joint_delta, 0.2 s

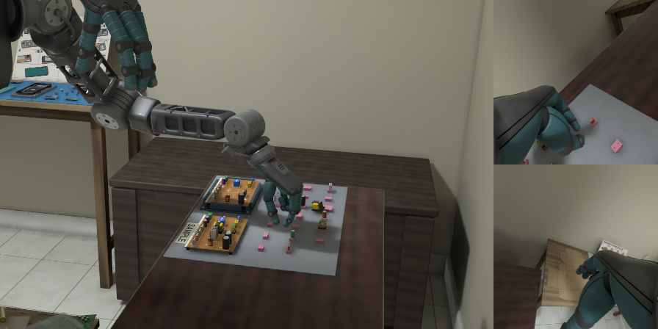R joints 98 24 -70 82 -118 93 -127, 632 -71 506, 0 0 -100, 100 0 0, 96, tips 15 -12 123, 21 106 124, 4 106 125, -13 107 122. L joints -9 37 14 95 36 -57 4, 483 520 57, 0 -1 -100, -98 -20 0, 0, tips 15 -36 123, 16 -59 124, 6 -43 73, -10 -40 65. Torso joints 442. Base. Camera 1262 -611 682, -58 74 -34, 78 62 2

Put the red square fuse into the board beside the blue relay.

R499501500502500500501500t500500500 L557441473484346466640499t501499500i501502500m500500499r500500499 T501 B500500500
